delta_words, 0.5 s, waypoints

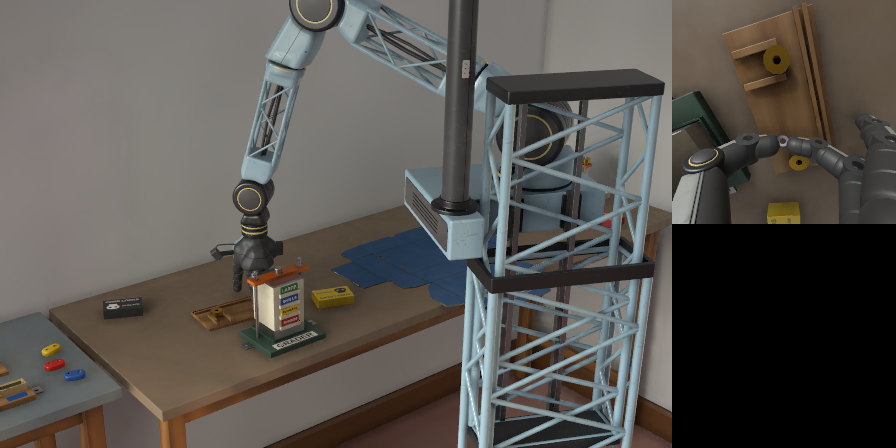R -190 1055 2093, -1 100 1, -23 -1 97, 8, tips 0 -18 158, 30 100 174, 0 13 159, -30 104 172. Base. Camera 1078, 0 38 93, 100 0 0

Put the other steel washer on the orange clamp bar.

R up 9 near 1 tipaway 0 close 8t500503499i500499500m500496498r500496502 B500500500
